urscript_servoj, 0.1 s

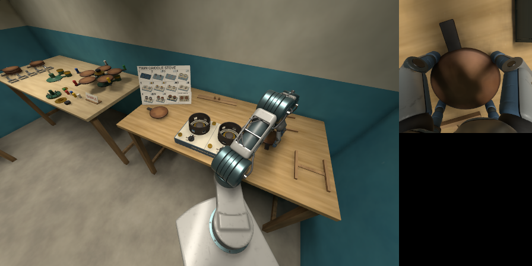R joints 20 45 46 73 0 60 -50, 427 -488 38, 0 1 -100, 97 -25 0, 140, tips 0 -79 158, 80 0 159, 0 79 159, -79 0 159. Torso joints 596. Base. Head -19 48. Camera 16 136 717, 63 -22 -74, -32 -95 0
servoj([0.3410, 0.7777, 0.8103, 1.2818, -0.0021, 1.0545, -0.8687])
rq_move(33)
set_thumb([0.000, -0.079, 0.158])
set_index([0.080, 0.000, 0.159])
set_middle([0.000, 0.079, 0.159])
set_ring([-0.079, 0.000, 0.159])
set_torso([0.596])
set_base([0.000, 0.000, 0.0000])
set_head([-0.3303, 0.8353])

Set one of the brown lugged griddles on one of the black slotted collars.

servoj([0.3419, 0.7592, 0.6821, 1.2833, -0.0012, 1.1822, -0.9305])
rq_move(57)
set_thumb([0.000, -0.053, 0.160])
set_index([0.037, 0.000, 0.159])
set_middle([0.000, 0.038, 0.159])
set_ring([-0.038, 0.000, 0.159])
set_base([0.000, 0.000, 0.0004])
set_head([-0.3316, 0.8352])
